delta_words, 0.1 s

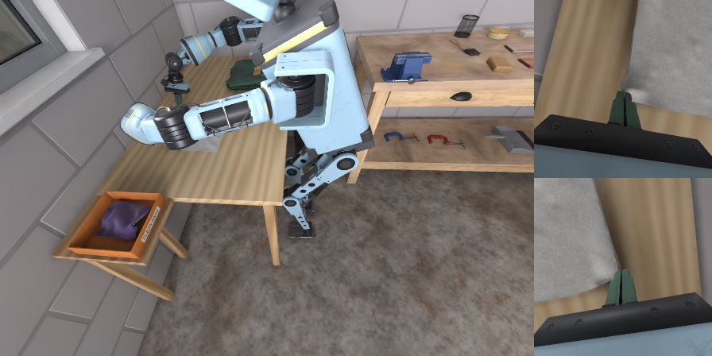R -508 622 1026, -19 96 -22, -98 -17 11, 1. L -525 629 759, -10 87 49, 98 18 -12, 2. Base. Camera 1481, -6 77 63, 100 8 0

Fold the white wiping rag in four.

R right 16 up 27 tipaway 1 tipleft 1 close 1 L right 14 up 27 near 3 tipleft 1 close 1 B500500500
